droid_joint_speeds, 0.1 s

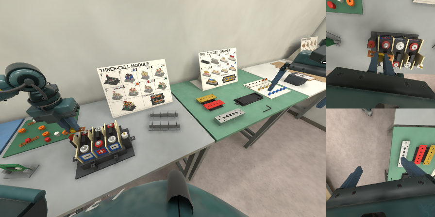R joints 121 63 -101 89 -76 107 -108, 451 -387 297, -1 -1 -100, 71 70 -1, 110. L joints 106 87 -99 122 -86 95 56, 343 382 165, 2 0 -100, 35 -94 1, 15. Torso joints 410. Base. Camera 113 8 496, 75 8 -66, 10 -99 0

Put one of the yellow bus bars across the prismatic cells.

[0.00, 0.00, 0.00, 0.00, 0.00, 0.00, 0.00, 0.00, -0.10, -0.18, 0.07, 0.61, 0.04, -0.12, 1.24, 1.00, 0.000, 0.000, 0.000, 0.00]
